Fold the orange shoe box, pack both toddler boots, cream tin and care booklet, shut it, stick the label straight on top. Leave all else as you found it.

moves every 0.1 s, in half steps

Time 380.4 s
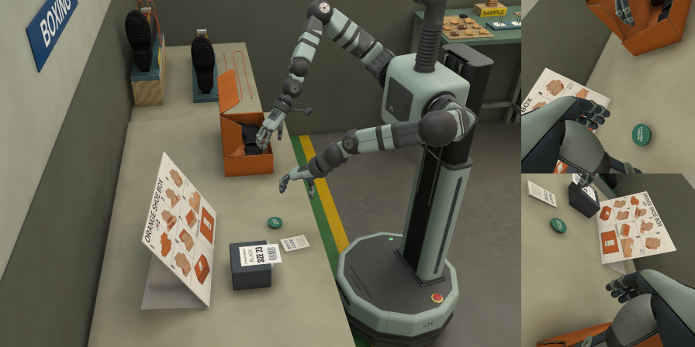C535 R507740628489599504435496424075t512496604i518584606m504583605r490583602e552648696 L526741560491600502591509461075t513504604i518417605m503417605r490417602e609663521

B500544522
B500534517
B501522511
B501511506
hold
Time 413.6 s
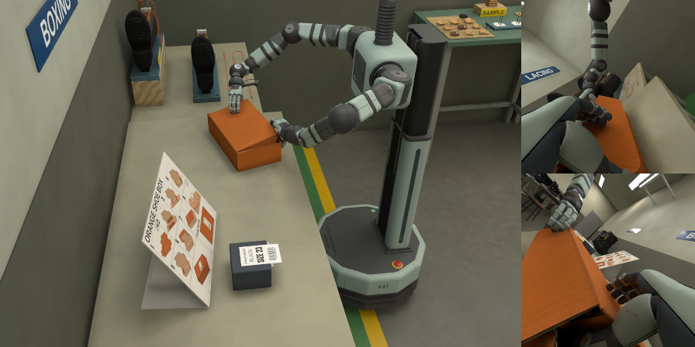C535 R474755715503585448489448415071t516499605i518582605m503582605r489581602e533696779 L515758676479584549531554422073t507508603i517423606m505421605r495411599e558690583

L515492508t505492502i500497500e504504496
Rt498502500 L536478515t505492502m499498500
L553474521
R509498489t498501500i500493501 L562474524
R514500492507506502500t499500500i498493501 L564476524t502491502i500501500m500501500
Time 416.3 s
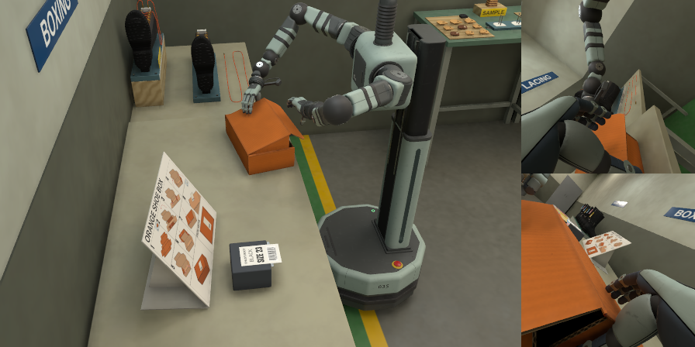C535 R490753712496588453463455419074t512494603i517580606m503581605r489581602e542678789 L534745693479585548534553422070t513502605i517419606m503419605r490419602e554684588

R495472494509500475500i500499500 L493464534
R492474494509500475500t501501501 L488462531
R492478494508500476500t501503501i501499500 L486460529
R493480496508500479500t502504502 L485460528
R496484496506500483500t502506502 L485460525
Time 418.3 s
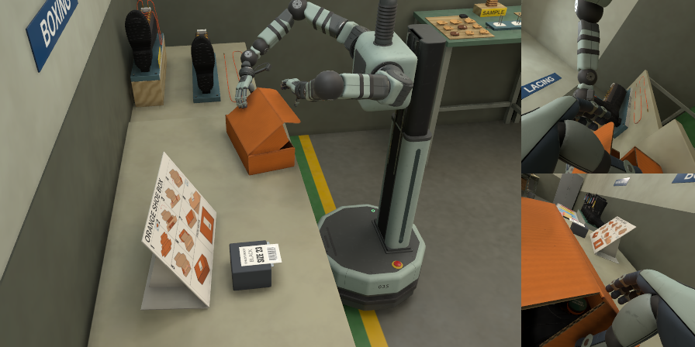C535 R486744713522590461453475416069t513500604i517581605m503581605r489581602e540672784 L529731705478585547536552423070t513502605i517419606m503419605r490419602e548670600

R468494527507494507500t499501500i501500500 L496506507494488503500
R464498520507490510500t499498500 L496506507494488503500e489496521
R459502514508490512500t500497500i500501500 L494504505494488500500
R455508502511486514500t500497500 L494506505494488500500
R454510486514482520500 L494504505496488501500
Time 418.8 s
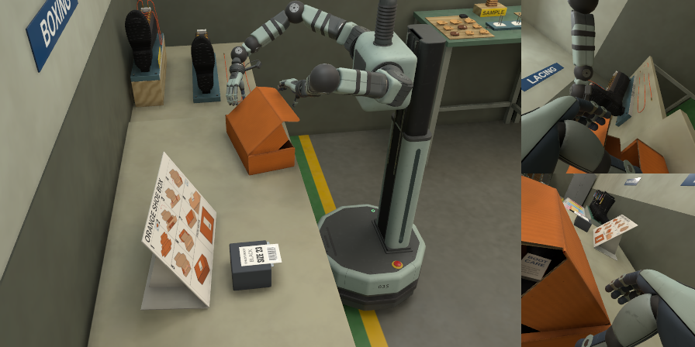C535 R475744719516594469462477410069t513499605i518580605m503581605r489581602e536674778 L526733707472588539544548424070t513502605i517419606m503419605r490419602e546667607

R453514473515480522500 L497506506494488503500
R451518469516480523500 L496504504494488503500
R453524468516480523500 L496506504496490501500
R458530471516482523500 L496506504497492500500
R477546478511488514500 L497508503
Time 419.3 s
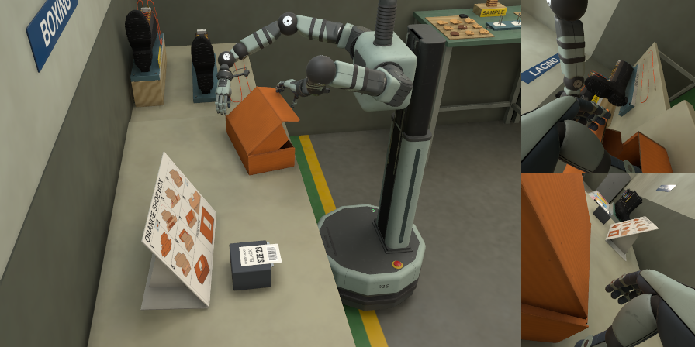C535 R462750712501599484483484403070t513498604i517580605m503581605r489581602e528681762 L525735708468589533551546427070t513502605i517419606m503419605r490419602e544664614

R495560486505494509500 L497508500499498501500
R509558492 L499510499499498501500
R514546495 L499510499
R517532498500500500500 L499512499
R517522498 L497510497
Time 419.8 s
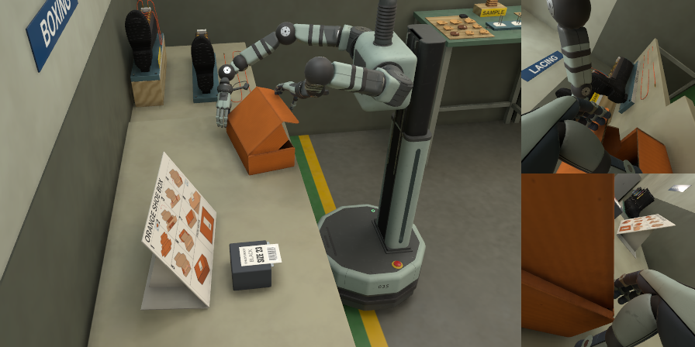C535 R462763710498599486487486402070t513498604i517580605m503581605r489581602e526689759 L523738708467589532551545427071t513502605i517419606m503419605r490419602e543666615

R513510499 L500506497
L501502499
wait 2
Lm499501499
hold
R501498499
hold
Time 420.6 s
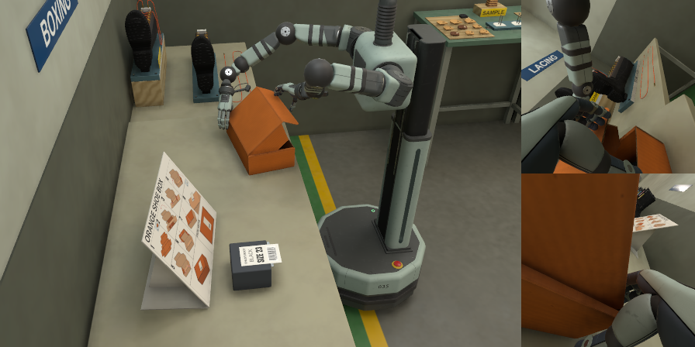C535 R463765709498599486487486402070t513498604i517580605m503581605r489581602e526689759 L523739708467589532551545427070t513502605i517419606m503420604r490418602e543667615

R503498497 Lm501500501
hold
Lr500501501
L501502499
L500514500
L499528499
L492532497
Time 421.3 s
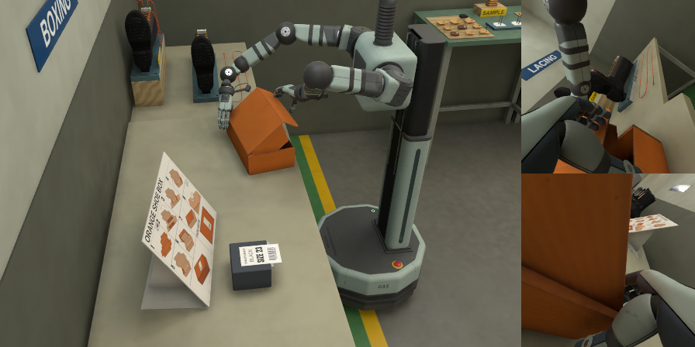C535 R463765709498599486487486402070t513498604i517580605m503581605r489581602e526689759 L523741708467589532551545427070t513502605i517419606m504419605r490419602e542670615

L486530494r499500500
L485526492
L485524492r499499499
L486522494
L486522494
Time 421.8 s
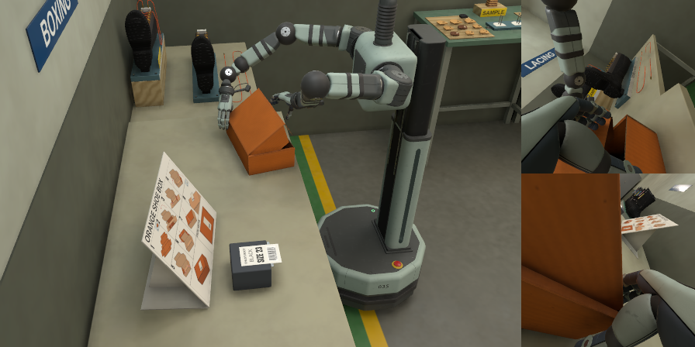C535 R463765709498599486487486402070t513498604i517580605m503581605r489581602e526689759 L519748707467589532551546427070t513502605i517419606m504420605r490418602e540677613

L487522495
L487522495r498501501
Ri501500500 L494514497
hold
hold
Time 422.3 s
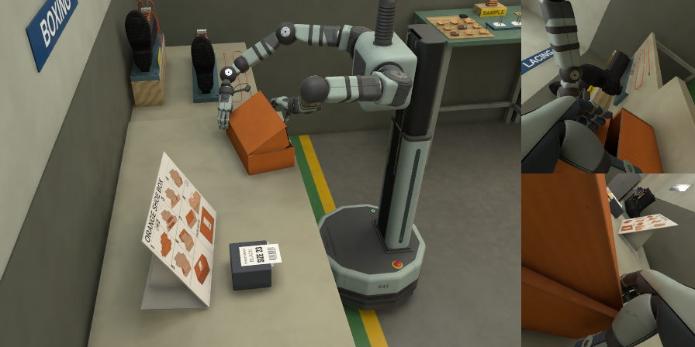C535 R463765709498599486487486402070t513498604i517581605m503581605r489581602e526689759 L517752706467589532551546427070t513502605i517419606m504420605r490418602e540681613

L501512499r498501500e499518499
Ri501500501 L503524500r498502500
L501528499
L501524499r497502501
L501518499
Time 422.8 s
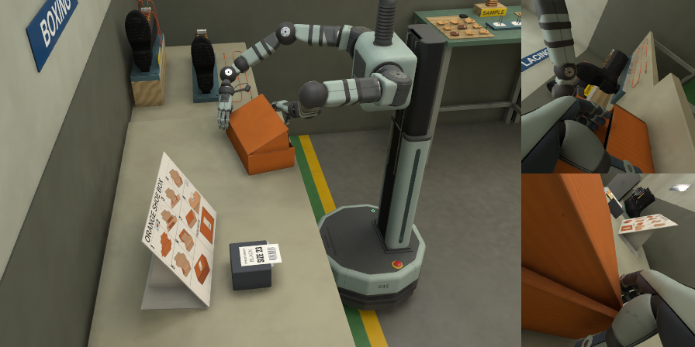C535 R463765709498599486487486402071t513498604i518583606m503581605r489581602e526689759 L517757706467589532551545427070t513502605i517419606m504420605r490419602e539686613

L503516500
Ri501498500 L503512500
Ri501497500 L503508500
L503504500
Ri500498500 Lr499500500
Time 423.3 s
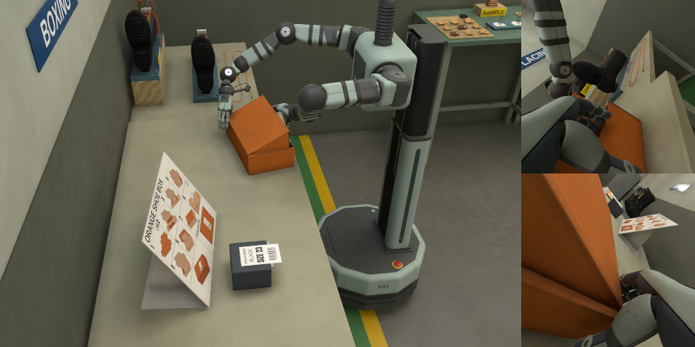C535 R463765709498599486486486402070t513498604i518581605m503581605r489581602e526689759 L518760707467589532551545427070t513502605i517419606m504419605r489420603e538688614

hold
hold
R494470503 Lr499499500
R487442504497498500500
R490426507494496500500 Lm499500500r500499499
R505432509490494498500i500501500
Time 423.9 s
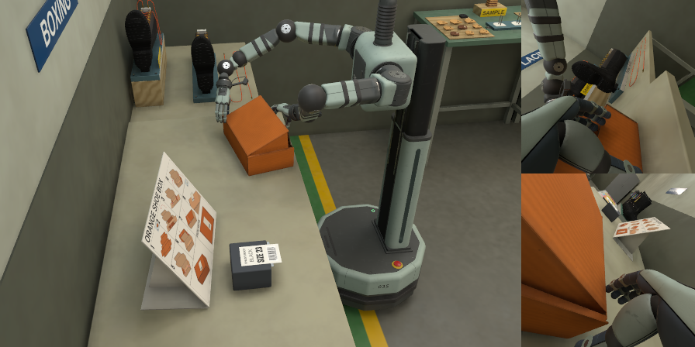C535 R461756710499599484488484402070t513498604i518580605m503581605r489581602e527686760 L518760707467589532552545427070t513502605i517419606m504419605r489418602e538688614

R521444513480490497500
R536464515472486494500
R543484517468486492500 Lm501500500
R543494517466484493500
R546500517468484495500 Lr500500501
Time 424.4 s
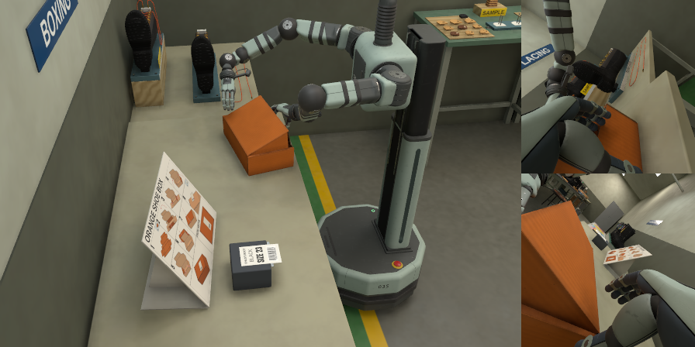C535 R468747713506593464496465407070t513498604i518580605m503581605r489581602e530689771 L518760707467589532552545427070t513502605i517419606m503419605r489419602e538688614

R545504515470486495500 Lr501500501
R537510510482490495500
R525520504493496498500
R521522499
R521524499
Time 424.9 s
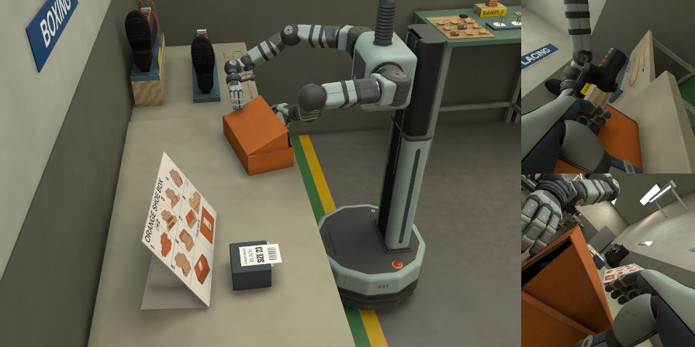C535 R477751716512585450502449414070t513498604i518580605m503581605r489581602e532697776 L517760707467589532552545427070t513502605i517419606m504419605r490419603e538688614

R514514498
R507504499
hold
hold
R504504493507492502500 L521480499
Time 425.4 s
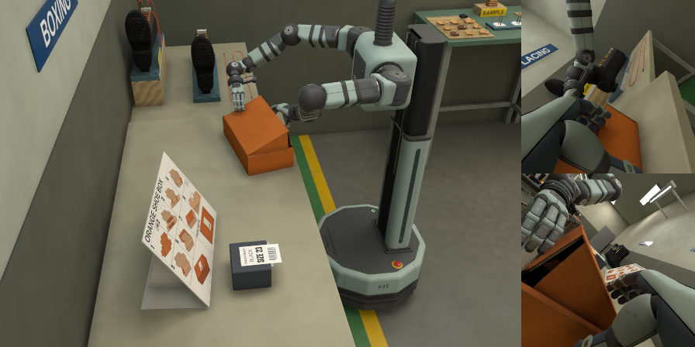C535 R478753716512585449502449414071t513498604i517582605m503581605r489581602e533697777 L518760707467589532552545427070t513502605i517419606m504419605r490419603e538688614

R506508492513484505500 L541462500
R507514490511482506500i501497501 L537446490
R507518493505486506500 L522440479500498500500
R507520493503488506500i501497501 L505440468500498497500e525440465
R506520495504488507500 L494446459502496496500
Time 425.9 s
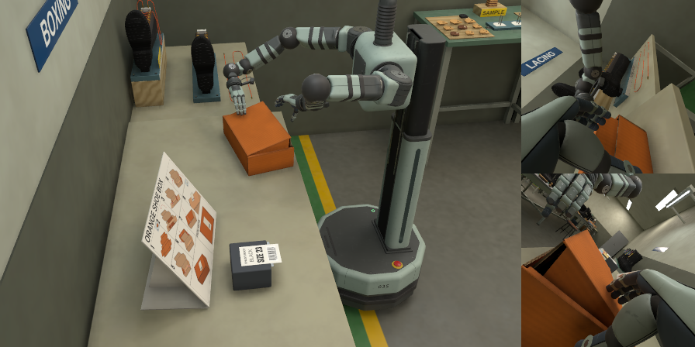C535 R479756715514588455515454413071t513498604i517581605m503581605r489581602e531699772 L524747703467589531553545428070t513502605i517419606m504419605r490419603e542677610

R506518495504490507500i502497500 L487452452502496493500
R506518495504490507500 L483456447503496492500
R503518494505490509500 L482458446503494492500
R503518494507492507500 L482462449503494492500
R503512497 L488476467
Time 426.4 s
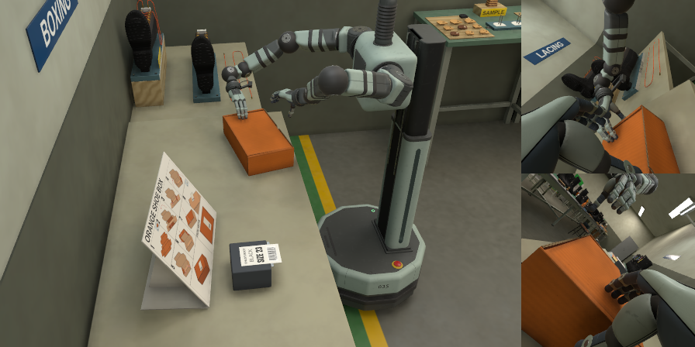C535 R479760714512590458524457413070t513498604i518579605m503582605r489581602e529702768 L520737692471590532558543431070t513502605i517419606m504419605r490419603e553665597

R504508499504498502500i500500501m501499501
Rm501498501
hold
R504508496i500499500m501497501
Rm501496501
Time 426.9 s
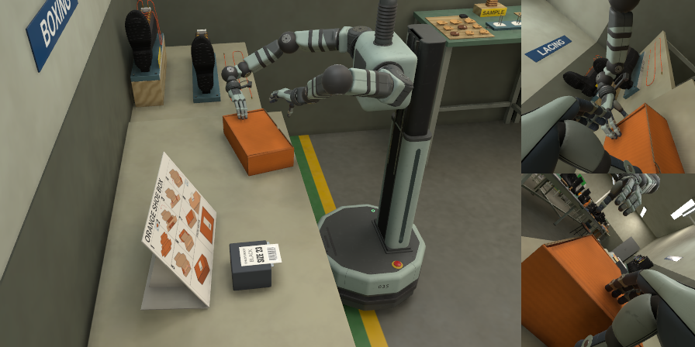C535 R478760715510591459526458413072t513498604i518581606m503583605r489581602e529702768 L519735689472591532559542431070t513502605i517419606m504419605r490419603e554664596

Ri499499500
R504504496t500502500i499499500r500498500 L499498493500498500500m500501500
R503486497501500499500t500505500i499496500m500494500r500495500 L480500464503488509500t500497500i500503500m500505500r500504500
R501462499500500500500t500508500i500492500m500491500r500492500 L464500432507478519500t500493500i500507500m500508500r500508500
R500434497t500510500i500490500m500490500r500490500 L456502415509472521500t500490500i500510500m500511500r500510500
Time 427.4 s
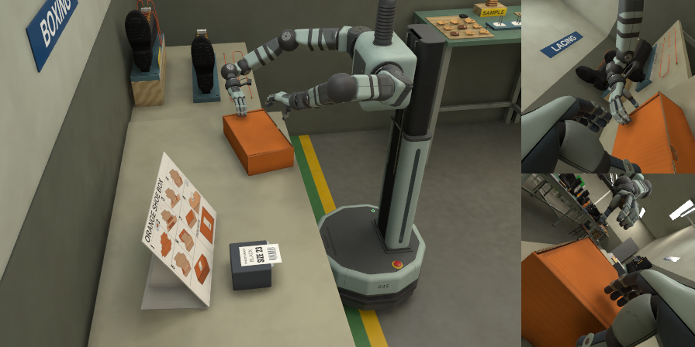C535 R478755715511590458526457413060t513503605i518575606m503576605r489575602e529700769 L513735680462587531562549439061t513498605i517424606m504425605r490424603e557668590

R500416497t500511500i500489500m500489500r500489500 L456502412509470521500t500491500i500509500m500511500r500511500
R501404499t500511500i500489500m500489500r500489500 L454502414508470523500t499491500i500509500m500505500r500510500
R504408502t500510500i500489500m500488500r500488500 L453502415508472523500t499492500i500507500m500505500r500504500
R504440502t500510500i500489500m500489500r500489500 L451504417508472523500t500499499i500503499r500503500e532566464
R503476500t500509500i500494500m500495500r500495500 L451504417509470524500t500499499i500503499
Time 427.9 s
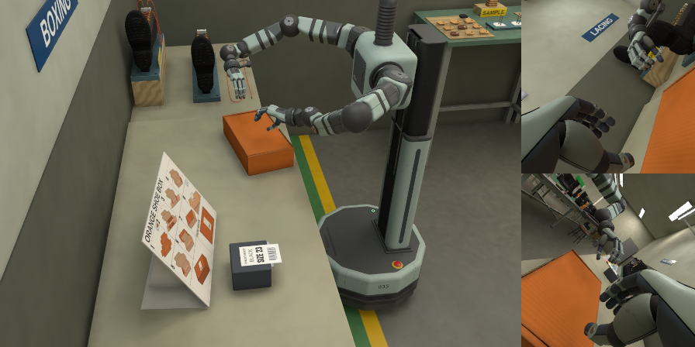C535 R478736715511591459526458413028t513518605i518559606m503559605r489558602e531686773 L499735658439575525565566461040t513488605i517435605m504435606r490434603e567685577

Rt500503500i500495500m500495500r500496500 L450502415509470524500
Rt500503500m500497500 L451500417508470523500t500494500i500505500m500502500
Rt500505499i500495499 L451500419508470523500t500499500i500500501m500501499
Rt500501500i500499500 L451502419509470524500t500498500i500501500
Rt500501500 L451500419509470524500i500498500
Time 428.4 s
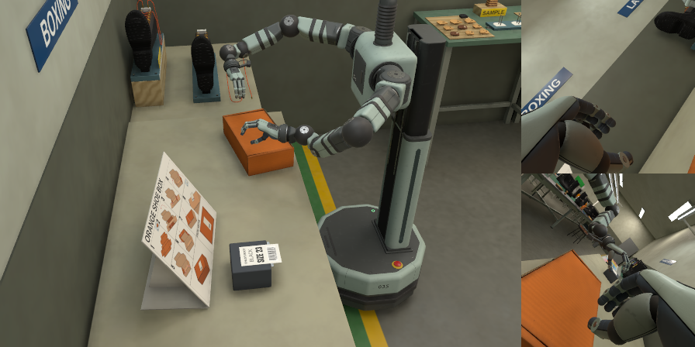C535 R478736715511591459526458413019t513524604i518554605m503556605r489556602e531686773 L485736635420559511557580484036t513486604i517437605m504436605r490435603e569696575

L450500418508470523500m500499500
L450500418508470523500
L454500425508472523500
L472500452505482514500
hold
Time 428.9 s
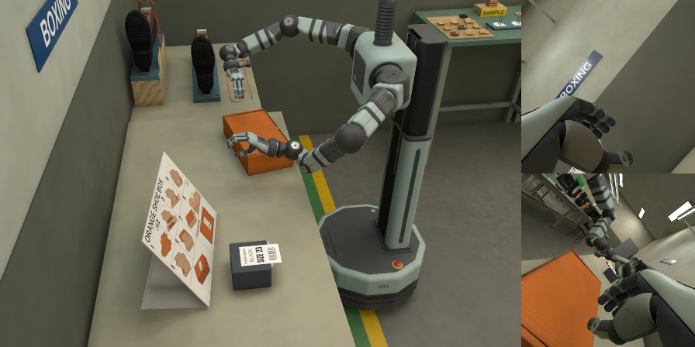C535 R478736715511591459526458413019t513523605i518555606m503556605r489556602e531686773 L473736618411545496545589500037t513485604i517436605m504436605r490435603e564704579

hold
hold
hold
hold
hold
L501498504
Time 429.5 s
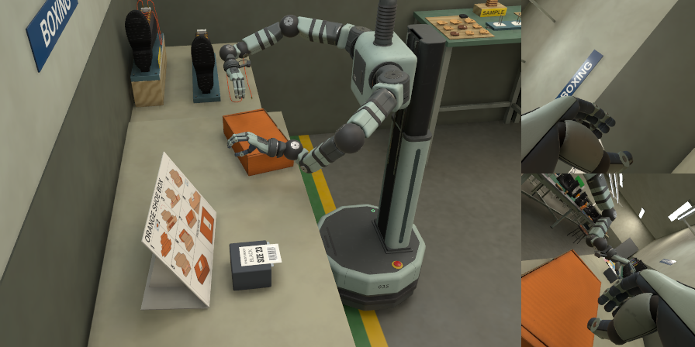C535 R478736715511591459526458413019t513523605i518555606m503556605r489556602e531686773 L474736618411545496545589500037t513485604i517436605m504436605r490435603e564704579

hold
hold
hold
B499502500
B497507500
B493516500
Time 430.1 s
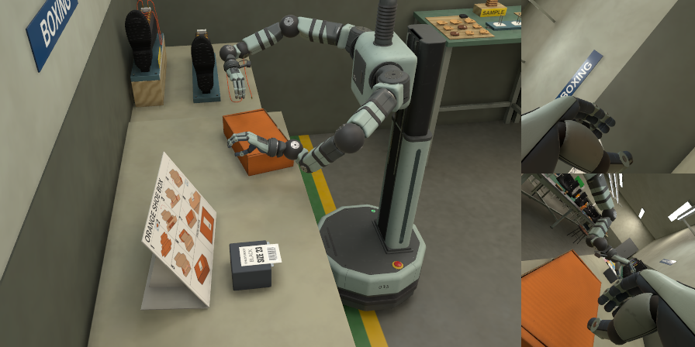C535 R478736714511591459526458413019t513523605i518555606m503556605r489556602e531686772 L474736618411546496546589500037t513485604i517436605m504436605r490435603e564704578

B489525501
B486533501
B483540501
B480547501
B477553501
